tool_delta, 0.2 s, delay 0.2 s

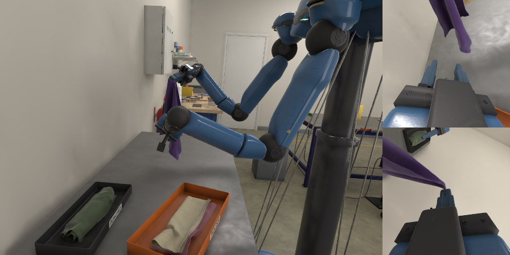R -85 61 1153, -53 19 -82, 37 -82 -43, 2. L -90 263 923, -26 47 84, 82 57 -7, 45. Base. Camera 469, 1 24 97, 100 -5 0

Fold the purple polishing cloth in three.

R500500500500500500498 B500500500
